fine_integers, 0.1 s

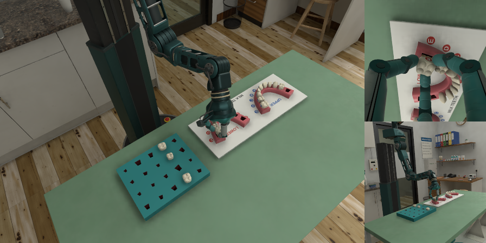R 489 -131 67, 0 1 -100, -70 72 1, 26, tips 0 -21 152, 19 11 152, -18 10 152. Base. Camera 702 -605 776, -39 48 -78, 83 56 -7
48853,-13137,6671,-11830,29096,93,2577,0,-2070,15230,1914,1105,15212,-1798,1038,15177,0,0,0

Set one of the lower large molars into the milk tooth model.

48818,-13123,5558,-11826,29086,77,1094,0,-1354,14961,1063,634,14818,-1064,576,14815,-1,2,-2
